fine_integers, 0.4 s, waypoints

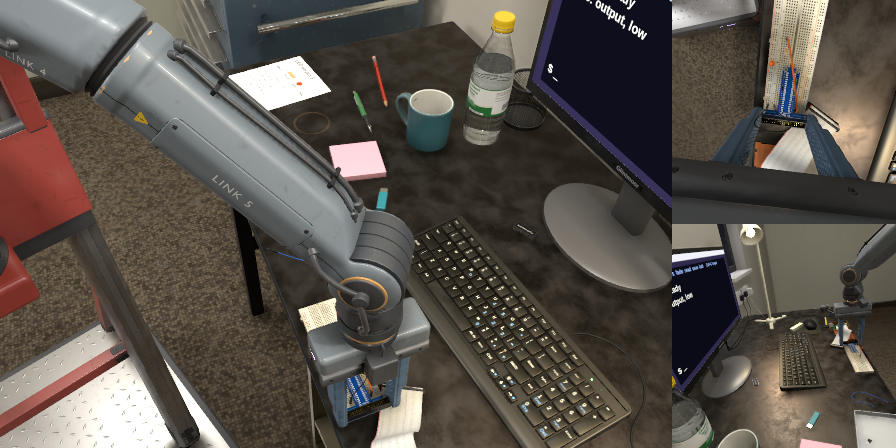R 567 328 25, 4 -1 -100, 32 95 0, 62. Camera 824 65 750, -53 44 -73, 65 76 -1
56674,32839,2471,5079,30628,-89,6165

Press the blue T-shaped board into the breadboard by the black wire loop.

56746,32936,2336,5074,30652,-82,6013
